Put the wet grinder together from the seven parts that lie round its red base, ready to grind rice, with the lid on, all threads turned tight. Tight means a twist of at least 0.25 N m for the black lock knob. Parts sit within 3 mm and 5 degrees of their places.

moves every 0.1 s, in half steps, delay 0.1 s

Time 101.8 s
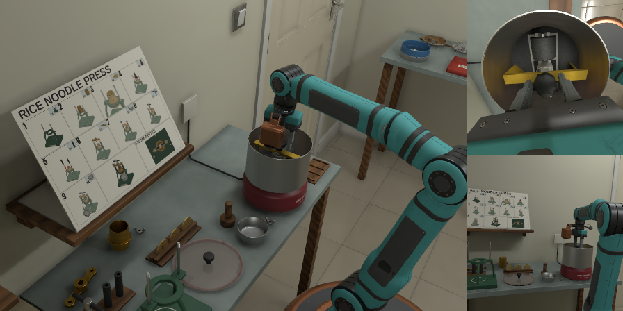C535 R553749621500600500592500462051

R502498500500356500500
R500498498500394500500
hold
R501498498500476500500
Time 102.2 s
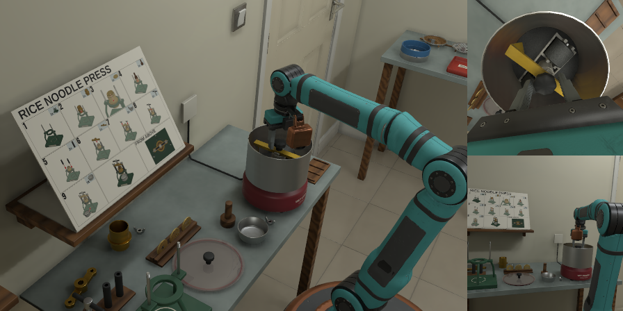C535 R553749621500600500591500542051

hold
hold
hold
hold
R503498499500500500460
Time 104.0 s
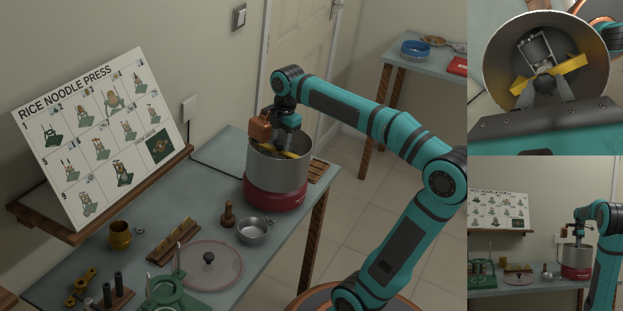C535 R553749621500600500569500428040

R501500498500652500500
R503500499500652500500
R502500498500652500500
R502500500500652500500
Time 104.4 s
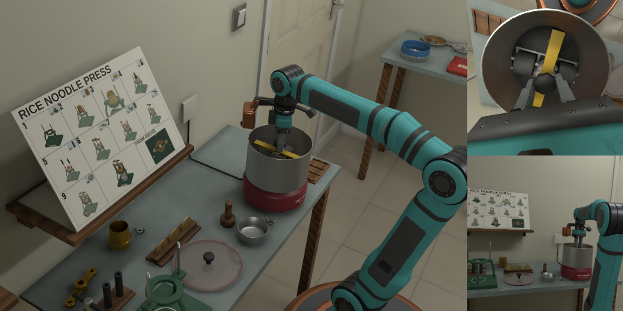C535 R553749621500600500483500401040

R502500499500650500500
R502500499500650500500
R502500499500652500500
R501500498500652500500
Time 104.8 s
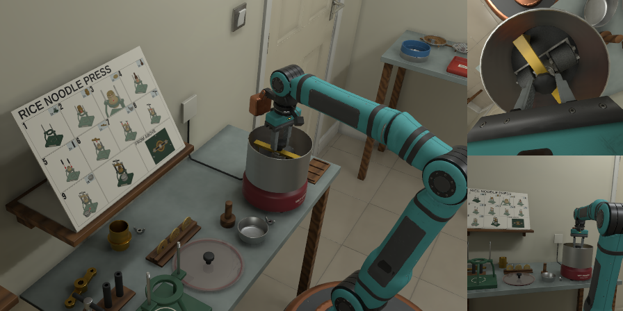C535 R553749621500600500416500445040

R501500498500652500500
R502500499500652500500
R502500498500652500500
R502500500500652500500
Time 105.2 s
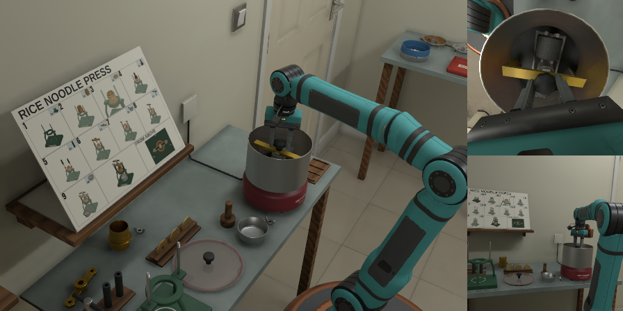C535 R553749621500600500403500525040

R502500499500650500500
R502500499500650500500
R501500499500652500500
R501500498500652500500
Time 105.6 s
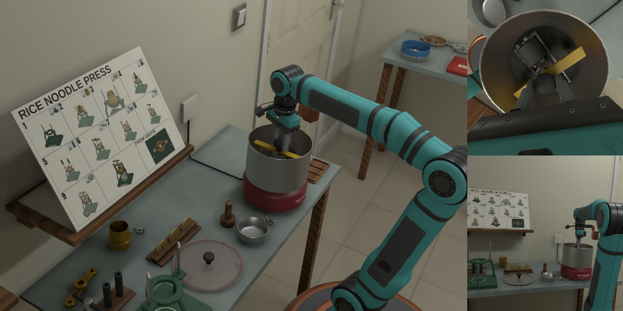C535 R553749621500600500453500588040

R501500498500652500500
R500500498500652500500
R502500498500626500511
R502498500500582500500
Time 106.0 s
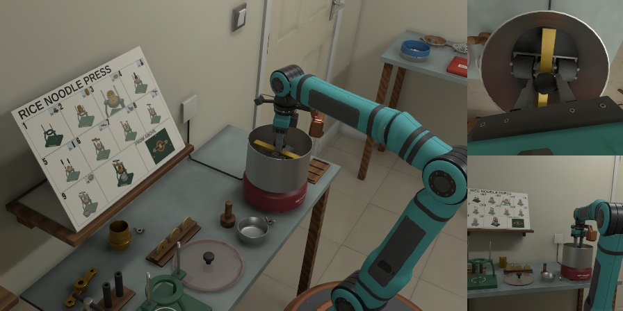C535 R553749621500600500533500594042

R502498499500540500500
hold
R502498499500480500500
R502498499500432500500
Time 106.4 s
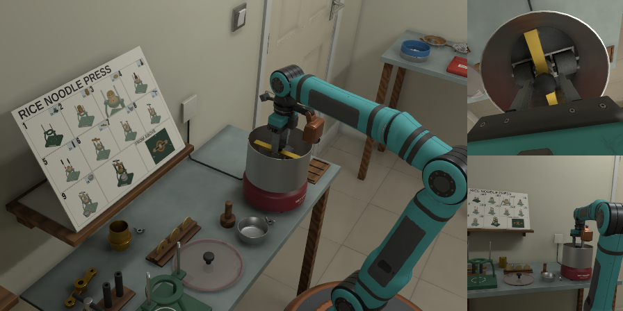C535 R553749621500600500556500583051

R502498499500390500500
R502498499500362500500
R502498499500354500500
R502498498500350500500
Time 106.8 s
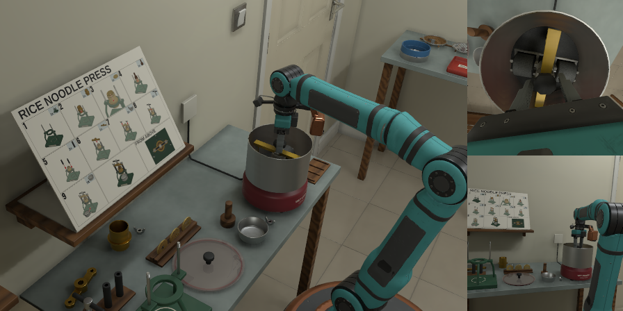C535 R553749621500600500503500600051

R502498498500350500500
R501498498500350500500
R501498498502350501500
R501498498502350501500
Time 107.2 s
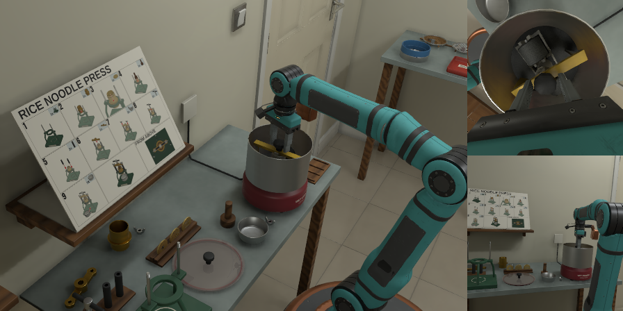C535 R553749621501600500429501571051

R502498499501350502500
R502498499500350500500
R502498499500350500500
R502498500500350500500
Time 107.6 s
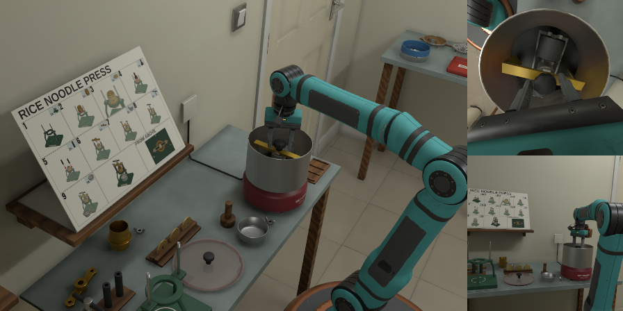C535 R553749621500600500400500496051

R502498498500350500500
R503498499499350502500
R501498498499350502500
R501498499499350501500
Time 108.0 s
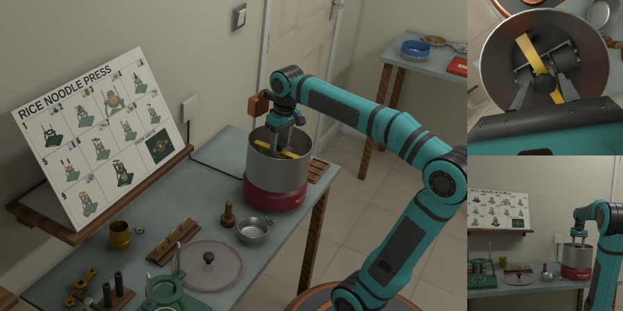C535 R553749621500600500435500424051

R502498499500350500500
R502498499500350500500
R502498500500352500500
R502498500500352500500
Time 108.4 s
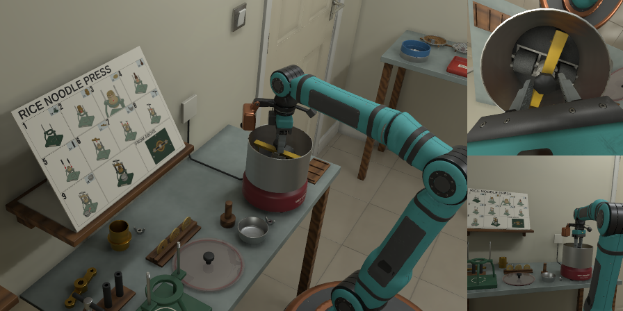C535 R553749621500600500511500401051

R502498498500350500500
R501498498500350500500
R501498498500350500500
R501498499500350500500
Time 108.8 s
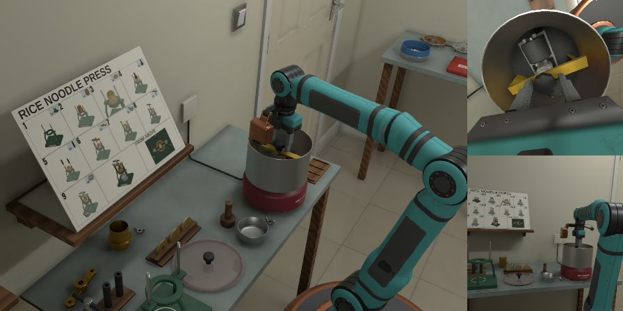C535 R553749621500600500580500440051

R502498499499374498500
R502498499499418498500
hold
hold
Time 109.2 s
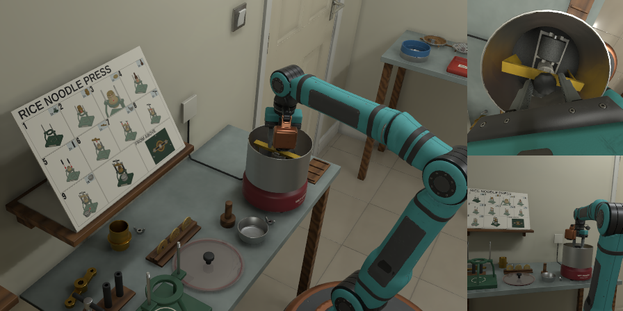C535 R553749621500600500600500500051

hold
hold
R502498498500500502460
R502498498500500502460
R502498498500500500460
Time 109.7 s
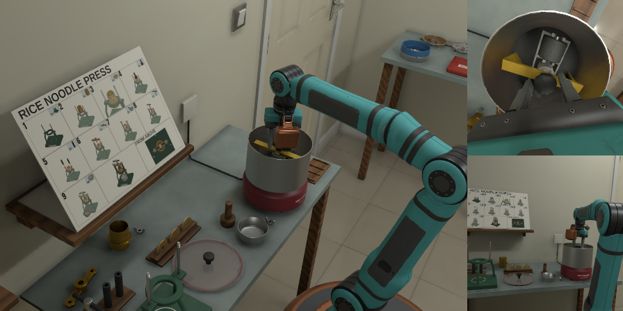C535 R553749621500600500600500503050

R502498498500500500490
R502498498500508500490
R502498498500546500490
R502498498500588500500
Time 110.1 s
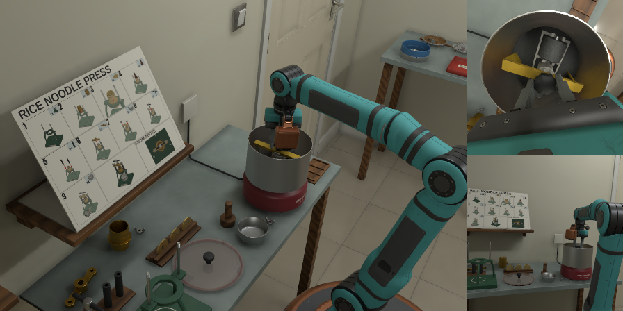C535 R553749621500600500600500501040

R502498500500624500500
R502498500500640500500
R502498499500646500500
R502498499500648500500
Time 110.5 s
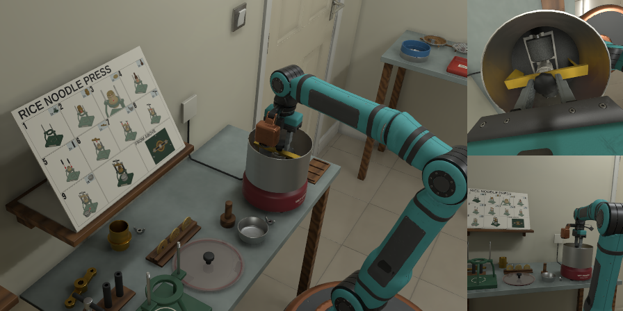C535 R553749621500600500581500441040

R501498499500648500500
R501498498500648500500
R501498498500648500500
R502498499500648500500
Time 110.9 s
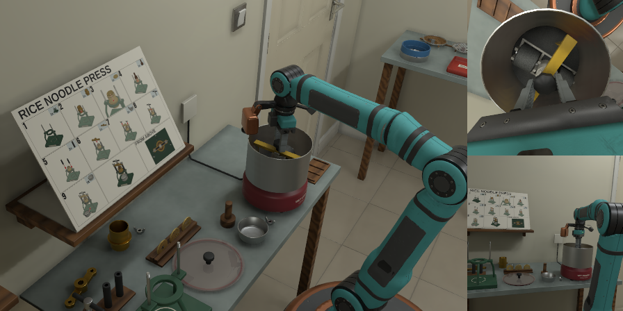C535 R553749621500600500513500401040

R502498498500648500500
R502498500500648500500
R502498499500648500500
R502498499500644500500
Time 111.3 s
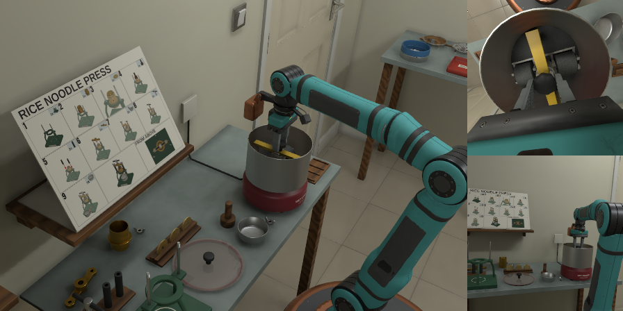C535 R553750621500600500437500422040

R501498499500622500500
R501498498500594500500
R501498498500572500500
R502498499500562500500
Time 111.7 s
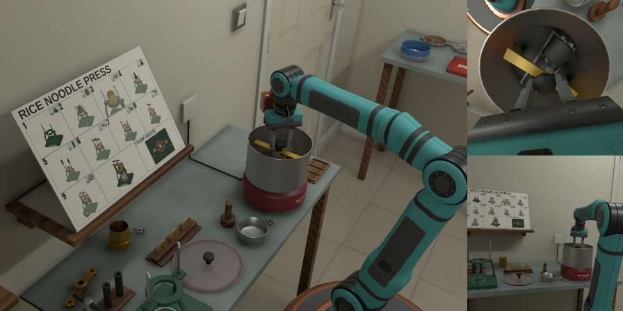C535 R553750621500600500403500476040

R502498498500560500500
R502498498500558500500
R502498498500558500500
R502498500500558500500
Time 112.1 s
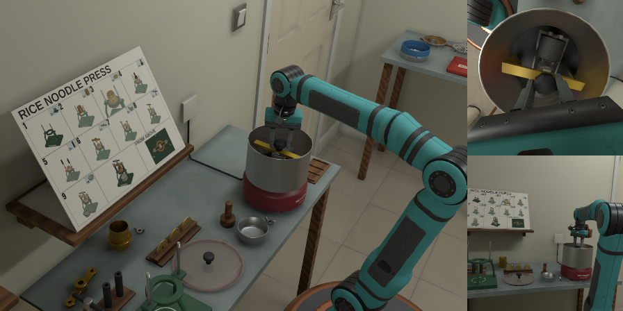C535 R553750621500600500400500509040

R502498500500558500500
R502498500500558500500
R502498499500558500500
R502498499500498500500
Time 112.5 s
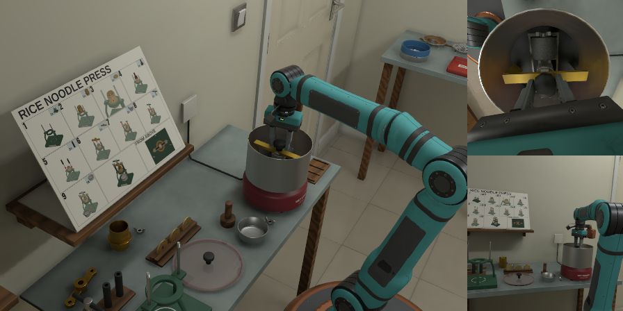C535 R553750621500600500408500539040

hold
hold
hold
hold
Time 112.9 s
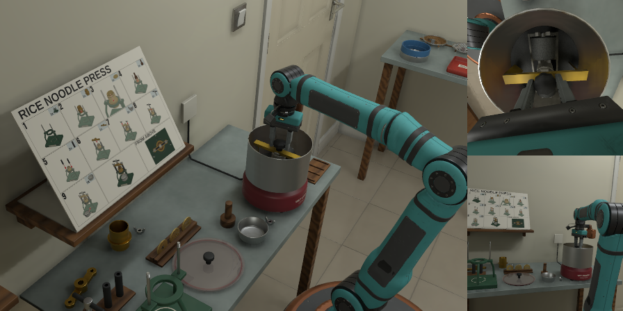C535 R553750621500600500407500536040

R502498499500506500500
R502498499500516500500
R502498499500526500500
R502498499500530500500
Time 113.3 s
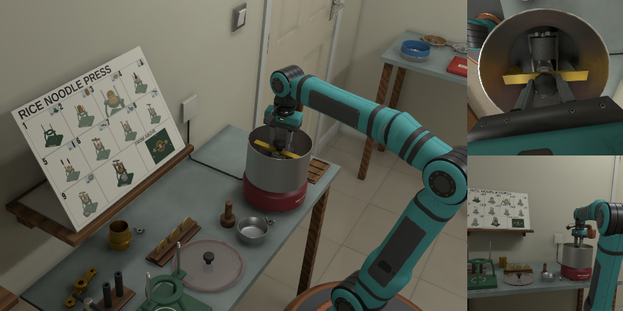C535 R553750621500600500408500539040

R502498499500524500500
R502498499500516500500
hold
hold
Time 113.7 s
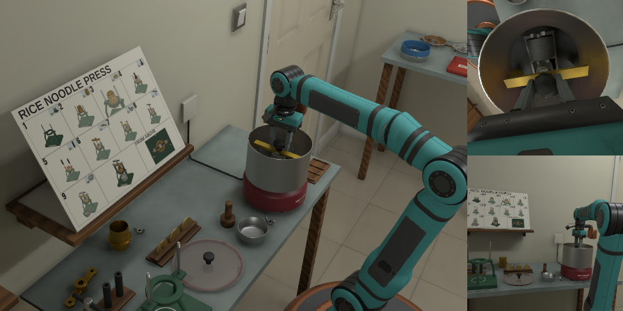C535 R553750621500600500412500548040

hold
R502498499500504500511
hold
hold
hold
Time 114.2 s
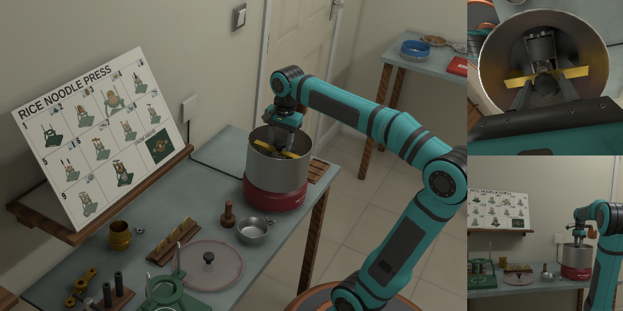C535 R553750621500600500413500549051

hold
hold
R502480499
R501460497
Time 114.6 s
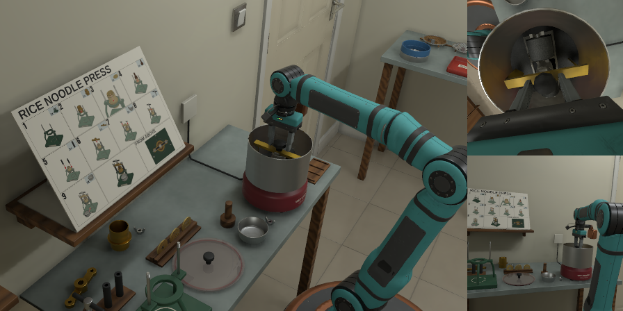C535 R553750621500600500414500550051

R495438487
R485430470
R466438441
R450454414500502500500
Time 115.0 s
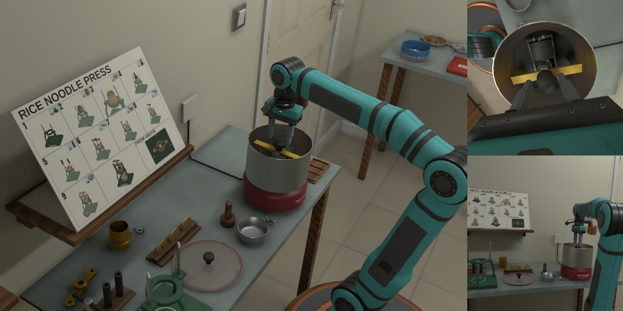C535 R552741619500600500414500550051

R436478389
R428498377
R425516373
R425532373498502501507
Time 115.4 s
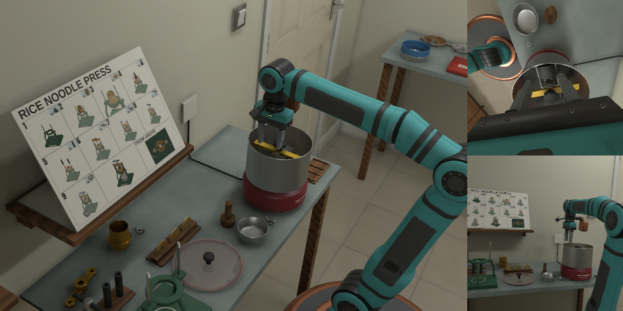C535 R542737603500600501414500551051

R425544375
R428552375
R428558377
R429562379
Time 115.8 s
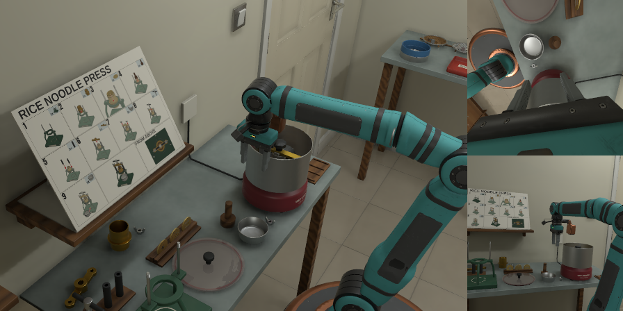C535 R530744583501600501415500552058

R428564382
R428566382
R428568382498502501500
R428568382
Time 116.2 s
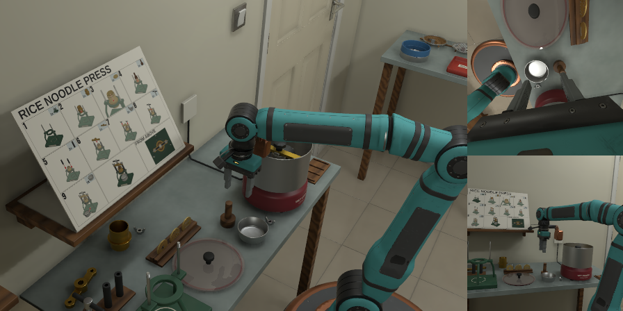C535 R520753567501600501415500552058

R431570383
R432576387
R439584397
R447590411
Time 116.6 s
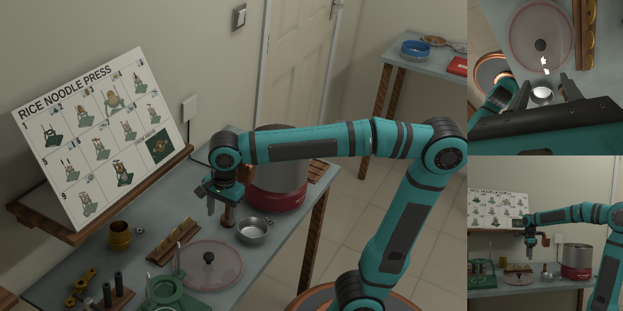C535 R507765547501600501415500553058

R464584438
R480570463
R492544484
hold
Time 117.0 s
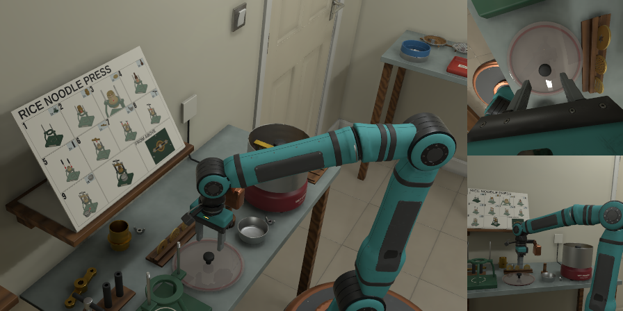C535 R501778537500600501415500553058

hold
hold
hold
R501516502
R501534502
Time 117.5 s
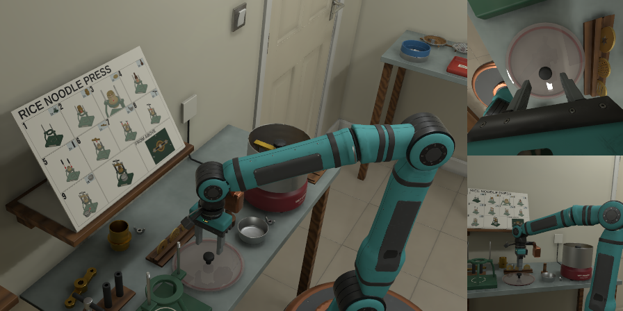C535 R501780537500600500415500553058

R501554502
R503560501
R503554501
R503540501
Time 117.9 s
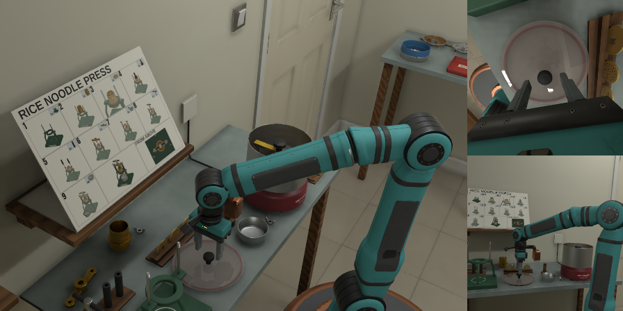C535 R501787537500600500415500553058

R503524501
hold
hold
hold
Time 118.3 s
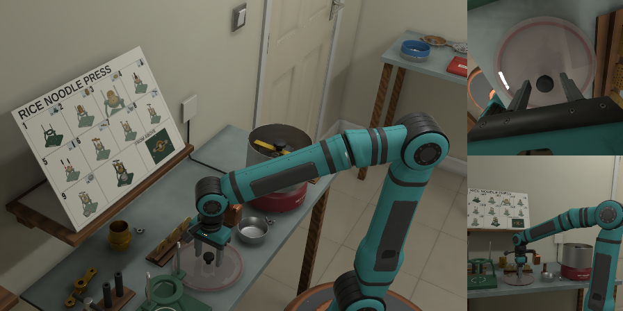C535 R501793537500600500415500553058

R503498501500502500460
R503498501500502500460
R503498501500500500460
R502498499500500500465
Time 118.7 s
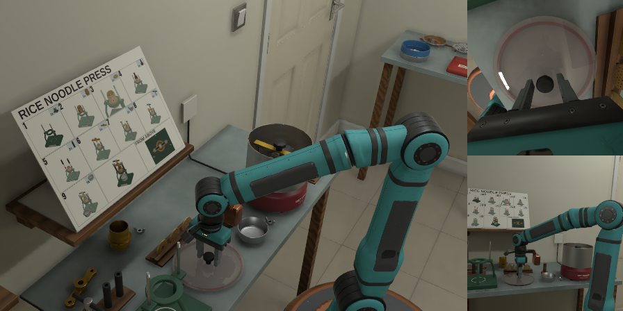C535 R501793537500600500415500553046

hold
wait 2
R501484502
R504466502
R509436511
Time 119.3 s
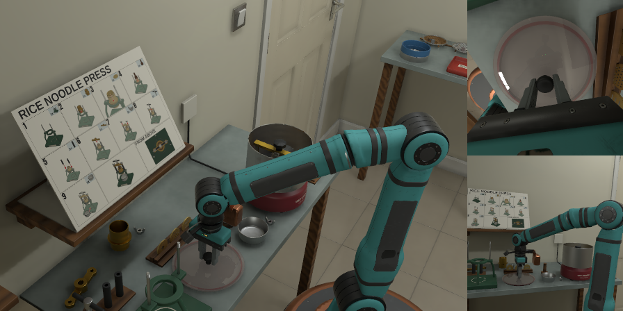C535 R501793537500600500415500553031

R520408521
R533388538502500499500
R544376555505500497500
R551376570507500496500
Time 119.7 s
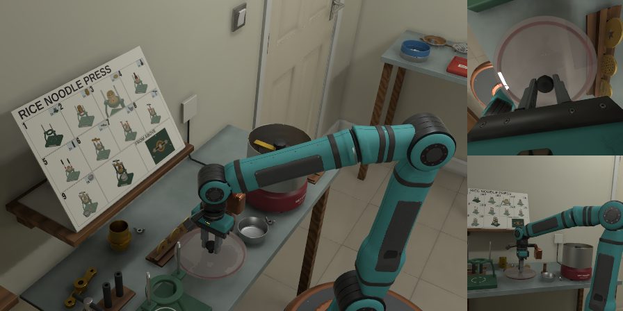C535 R503781540500600500415500553031

R553376580507500496500
R555380584507498496500
R557382587507498496500
R558384589508500495500
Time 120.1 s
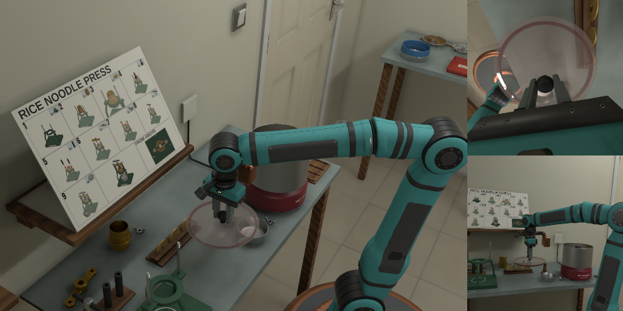C535 R511762551502600503415500553031

R560386593509500495500
R560394597
R563400602505500497500
R567414609
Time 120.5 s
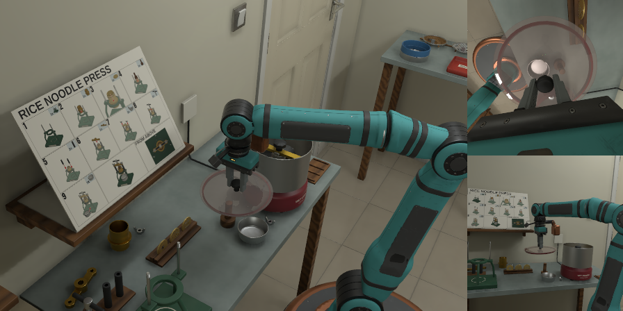C535 R519744565505600507415501553031

R573426615502500499500
R576440620498500501500
R577454624498500504500
R578464626496500505500
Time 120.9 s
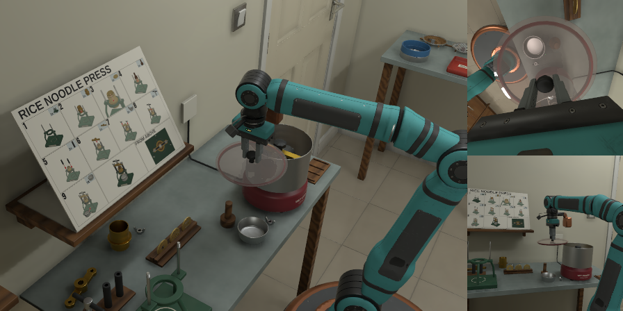C535 R530732583505600507415501552031

R579472628494500506500
R580478629493500504500
R579486628493500504500
R571502616495502503500
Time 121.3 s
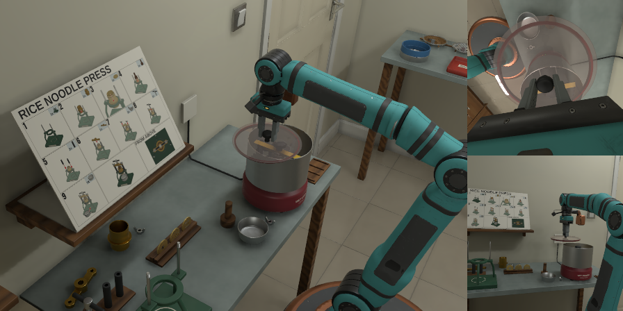C535 R540727600502600503415500552031

R561520596497502502500
R544536567
R525542541498500501500
R513534520
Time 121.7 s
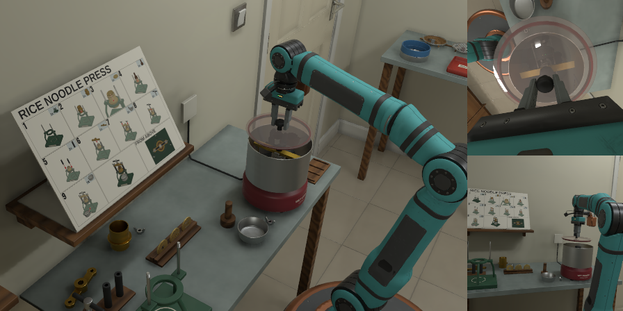C535 R552729619500600500415500553031

hold
hold
hold
hold
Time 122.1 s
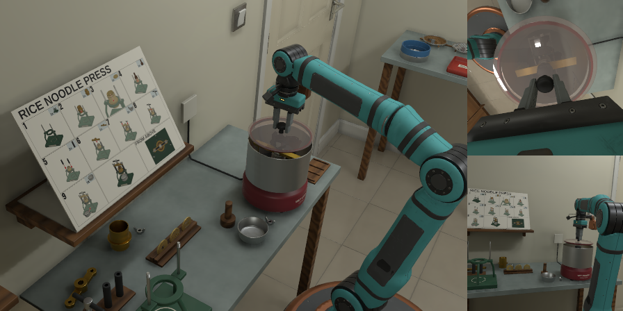C535 R553733622500600499415500553031

R503508498502500499500
R502518496
R502526496
R502528496
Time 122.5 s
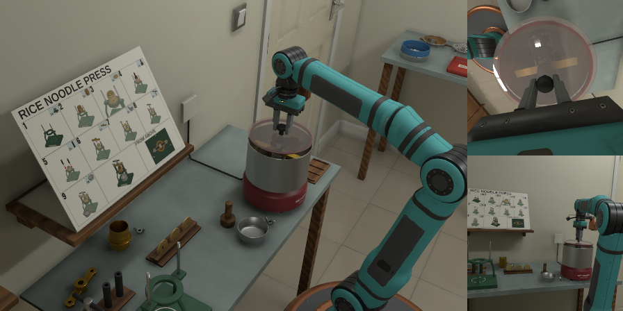C535 R553735621500600500415501553031

R502526499
R502524499
hold
hold
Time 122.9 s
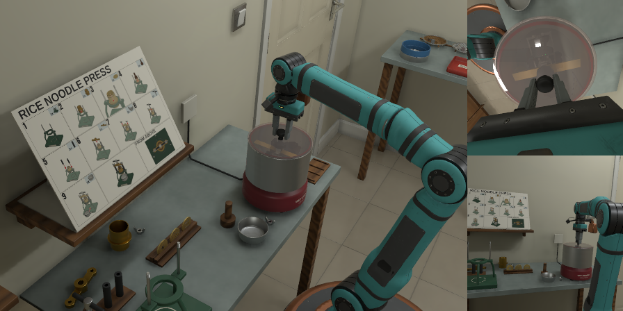C535 R553740621500600500415500553031

hold
R502498499
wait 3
R502498499500500500515
hold
hold
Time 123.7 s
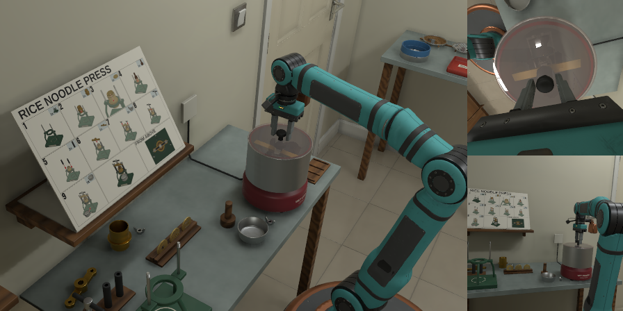C535 R553740621500600500415500553041

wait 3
R502486499
R503470498
R507440496
R512414493500500500534
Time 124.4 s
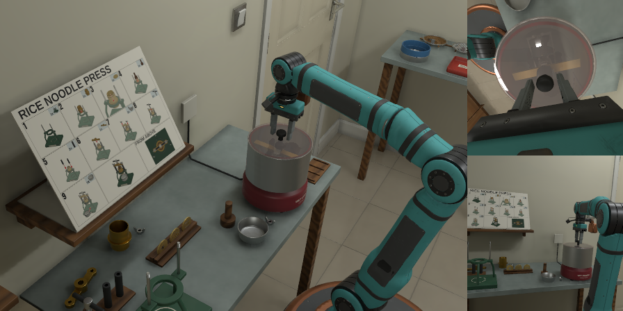C535 R553738621500600500415500553046

R522392486
R532382480
R542386474
R547396469
